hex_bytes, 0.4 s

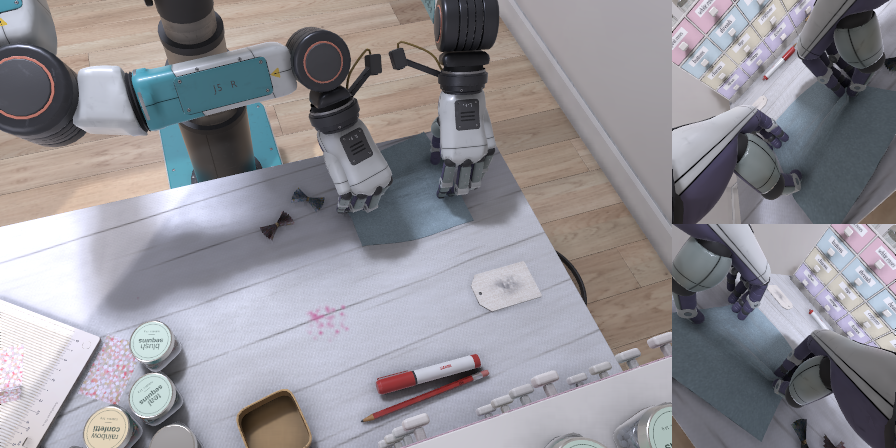R 71 640 396, 1 100 0, 57 0 -83, 0, tips 15 40 122, 21 53 121, 4 51 123, -13 47 119, -28 50 106. L 192 641 443, 0 100 0, -15 0 99, 45, tips 15 -18 121, 21 -79 123, 4 -77 123, -13 -78 119, -27 -79 107. Camera 1405, 4 88 48, 100 -5 0

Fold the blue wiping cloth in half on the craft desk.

800800800800800800FFD800800800800800800800800800800800800800800800800800800800800800DBE8196827AA7FF8A17E98018807DC7FF8418007FF836810
